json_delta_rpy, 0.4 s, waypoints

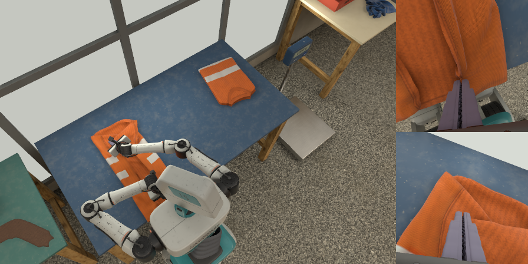R 734 67 40, 74 10 -67, 22 -97 9, 2. L 236 -16 24, -21 -23 -95, -11 -96 26, 2. Base. Camera -229 217 1684, 37 -32 -87, -62 -79 3

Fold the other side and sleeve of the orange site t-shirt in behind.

{"right": {"position": {"x": 0.3, "y": -2.2, "z": 12.3}, "rotation": {"roll": 0.1, "pitch": 0.5, "yaw": -0.4}, "grip": 0.00}, "left": {"position": {"x": -0.6, "y": -4.6, "z": 7.3}, "rotation": {"roll": 0.3, "pitch": 0.0, "yaw": 0.1}, "grip": 0.01}, "base": {"forward": -0.3, "left": 0.0, "turn_left": 0.0}}
